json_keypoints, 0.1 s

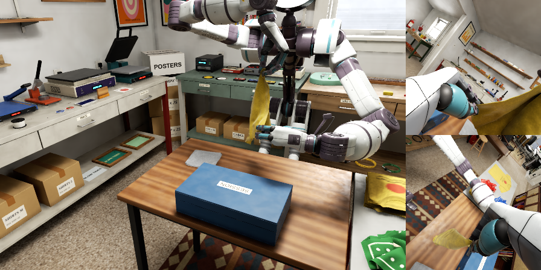R 599 18 1235, 18 -36 -92, -4 93 -37, 0, tips 16 49 154, 26 62 154, 6 65 155. L 718 55 1034, -52 -83 -23, -78 56 -26, 0, tips 21 -52 154, 32 -67 156, 6 -62 154. Base. Camera 1655 294 1456, -80 -42 -42, -45 89 -2
{"right": {"points": [577.2, 60.9, 1344.8, 599.8, 8.8, 1238.6, 598.9, 27.3, 1231.2], "thumb": [16.0, 49.2, 153.9], "index": [25.8, 62.4, 154.5], "middle": [6.2, 64.7, 155.3]}, "left": {"points": [780.4, 154.2, 1060.6, 710.6, 60.7, 1030.9, 726.3, 49.4, 1036.1], "thumb": [21.1, -52.2, 154.1], "index": [31.7, -66.7, 156.0], "middle": [5.8, -61.5, 154.5]}, "base": [0.0, 0.0, 0.000]}

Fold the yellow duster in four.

{"right": {"points": [560.5, 58.6, 1338.7, 586.3, 11.4, 1231.0, 585.4, 30.3, 1224.4], "thumb": [24.2, 77.1, 143.5], "index": [29.0, 46.0, 148.6], "middle": [6.5, 55.2, 150.4]}, "left": {"points": [788.6, 147.5, 1079.0, 715.7, 61.4, 1036.8, 730.0, 48.8, 1042.5], "thumb": [24.6, -79.7, 142.8], "index": [29.0, -47.2, 147.9], "middle": [6.7, -54.1, 150.8]}, "base": [0.0, 0.2, 0.000]}
